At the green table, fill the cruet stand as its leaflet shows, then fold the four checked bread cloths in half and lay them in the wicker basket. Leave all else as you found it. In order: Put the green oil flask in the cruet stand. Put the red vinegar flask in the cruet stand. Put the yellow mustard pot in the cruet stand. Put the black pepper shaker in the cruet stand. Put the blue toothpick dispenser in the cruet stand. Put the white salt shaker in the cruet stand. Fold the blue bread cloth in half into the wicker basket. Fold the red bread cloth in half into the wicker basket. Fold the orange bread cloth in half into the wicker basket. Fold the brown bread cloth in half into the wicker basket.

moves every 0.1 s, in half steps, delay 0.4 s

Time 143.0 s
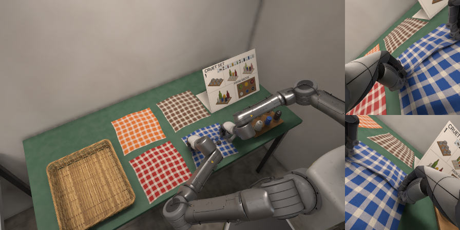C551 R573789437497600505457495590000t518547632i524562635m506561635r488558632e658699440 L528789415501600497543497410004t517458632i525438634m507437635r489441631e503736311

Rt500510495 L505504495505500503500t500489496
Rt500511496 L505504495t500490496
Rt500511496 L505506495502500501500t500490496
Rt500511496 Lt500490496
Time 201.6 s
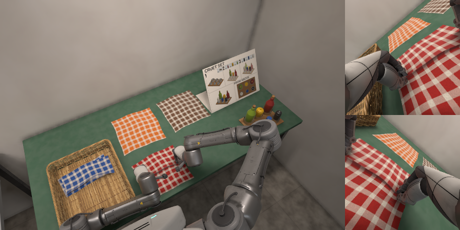C551 R504788396500600501450499586000t517539635i525553635m507555635r488551631e586685368 L459788370499600501550501413000t518456633i525442635m507440634r489445631e399750298

R499498496t502520493 L499496498t501488495i498509497
R499496496t502521493 L499494498t501488495
R499492496t502521493 L499490498t501488496
R499488498t502520493 L499488498t501488496
R499484498t502520493 L499486496t501488495
R499482498t502520493 L499484496t501487495m500505499r500501500
R499480498t502520493 L498482499t501487495i499510497
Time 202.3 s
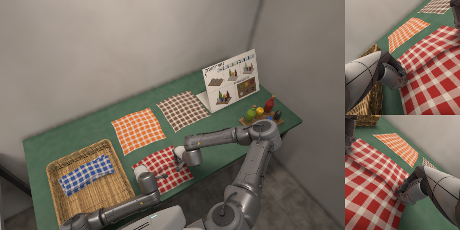C551 R504788395500600501450499586000t517541635i526553635m506555636r488551631e587685368 L459787370499600501550501413000t518456633i524442635m507440634r489445631e399750298

R499478498t502520493 L499478498t501487495
R499476498t502520493m500494497 L499476498t501486495r500501500e499488513
R499474496t502520493 L499474498t501486495m499505498
R499474496t502520493 L499474496t501485495i498509496r500501500
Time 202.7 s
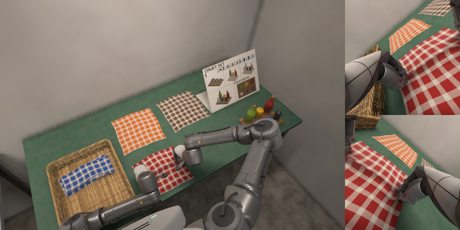C551 R504785395500600501450499586000t517541635i526553635m506554636r488551631e587683367 L459784370499600501550501413000t518456633i524442635m507440635r489446631e399750299

R499472498t502520493 L499474496t501485495
R499472498t502520493 L498472499t501485495i498510496
R497474497t502520493 L499472498t501486494m500506497
R497476497t502520493 L499476498t501486494r500501500
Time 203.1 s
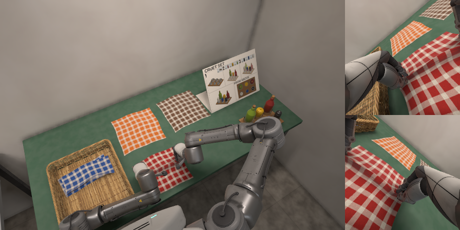C551 R504780395500600501450499586000t517541635i526553635m507554636r488551631e589679367 L459779370500600501550501413000t517456633i525443636m506441635r489447631e399748301

R499480498t502520493 L499482498t501486494
Rt502520493 Lt501485495m500506498
Rt502520493 Lt501485495
Rt502520493 Lt501485495
